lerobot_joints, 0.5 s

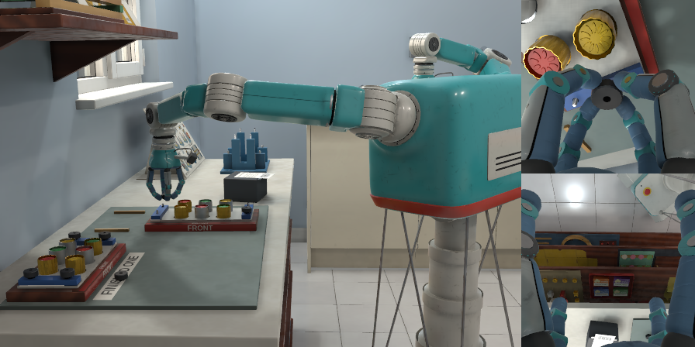R joints 82 81 -42 138 120 -102 -10, 280 -266 258, 0 0 -100, 0 100 0, 126, tips 0 -73 123, 72 0 123, 0 72 123, -72 0 123. L joints 86 65 -95 58 -72 77 164, 569 472 93, 1 0 -100, -91 41 -1, 21, tips 0 16 122, 17 0 123, 0 -19 122, -17 0 122. Torso joints 394. Base. Camera -742 1296 457, 73 -65 -20, -66 -75 -2
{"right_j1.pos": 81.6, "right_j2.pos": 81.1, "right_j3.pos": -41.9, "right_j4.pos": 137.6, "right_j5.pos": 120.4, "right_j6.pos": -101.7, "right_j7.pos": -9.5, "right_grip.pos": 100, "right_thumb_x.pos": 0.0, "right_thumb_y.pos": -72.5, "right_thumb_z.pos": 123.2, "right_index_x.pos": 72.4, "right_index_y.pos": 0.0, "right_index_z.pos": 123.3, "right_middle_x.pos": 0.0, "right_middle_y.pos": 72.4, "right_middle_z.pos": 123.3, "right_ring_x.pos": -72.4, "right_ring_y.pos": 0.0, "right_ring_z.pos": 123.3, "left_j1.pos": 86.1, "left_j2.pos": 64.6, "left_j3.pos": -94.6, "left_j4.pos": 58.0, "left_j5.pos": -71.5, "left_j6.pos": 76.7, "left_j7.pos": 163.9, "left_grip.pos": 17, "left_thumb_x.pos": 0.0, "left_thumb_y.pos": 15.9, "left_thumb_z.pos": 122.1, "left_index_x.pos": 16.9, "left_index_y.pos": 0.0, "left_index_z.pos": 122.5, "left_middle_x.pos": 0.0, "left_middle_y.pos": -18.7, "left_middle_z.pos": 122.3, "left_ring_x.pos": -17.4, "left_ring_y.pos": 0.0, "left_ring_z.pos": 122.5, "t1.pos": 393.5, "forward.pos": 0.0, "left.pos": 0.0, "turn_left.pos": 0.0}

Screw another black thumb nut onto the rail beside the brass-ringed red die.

{"right_j1.pos": 81.3, "right_j2.pos": 81.4, "right_j3.pos": -41.8, "right_j4.pos": 137.4, "right_j5.pos": 120.3, "right_j6.pos": -101.7, "right_j7.pos": -10.0, "right_grip.pos": 100, "right_thumb_x.pos": 0.0, "right_thumb_y.pos": -72.5, "right_thumb_z.pos": 123.2, "right_index_x.pos": 72.3, "right_index_y.pos": 0.0, "right_index_z.pos": 123.3, "right_middle_x.pos": 0.0, "right_middle_y.pos": 72.3, "right_middle_z.pos": 123.3, "right_ring_x.pos": -72.3, "right_ring_y.pos": 0.0, "right_ring_z.pos": 123.3, "left_j1.pos": 86.1, "left_j2.pos": 64.5, "left_j3.pos": -94.6, "left_j4.pos": 57.9, "left_j5.pos": -71.6, "left_j6.pos": 76.8, "left_j7.pos": 163.9, "left_grip.pos": 5, "left_thumb_x.pos": 0.0, "left_thumb_y.pos": 5.8, "left_thumb_z.pos": 117.0, "left_index_x.pos": -2.1, "left_index_y.pos": -1.5, "left_index_z.pos": 112.5, "left_middle_x.pos": 0.0, "left_middle_y.pos": -0.8, "left_middle_z.pos": 112.9, "left_ring_x.pos": 1.6, "left_ring_y.pos": -2.0, "left_ring_z.pos": 112.5, "t1.pos": 393.6, "forward.pos": 39.3, "left.pos": 1.1, "turn_left.pos": -2.6}
